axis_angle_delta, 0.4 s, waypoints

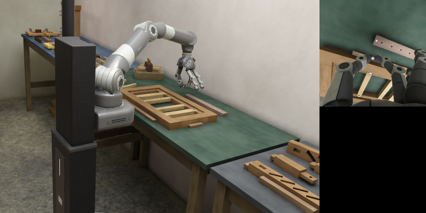R 736 272 997, 1 -2 -100, 28 -96 2, 9, tips 0 -17 176, 30 116 164, 0 15 178, -30 115 164. Base. Camera -623 -1294 1584, 57 75 -34, 81 -58 9

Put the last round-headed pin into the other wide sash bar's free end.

position: -8.0 4.5 0.0; rotation: -0.09 -0.03 -1.00 13.3; gripper: 0.0; thumb: 0.0 0.3 -0.1; index: 0.0 0.0 0.0; middle: 0.0 -0.4 -0.2; ring: 0.0 0.0 0.0
base: 0.0 0.0 0.0
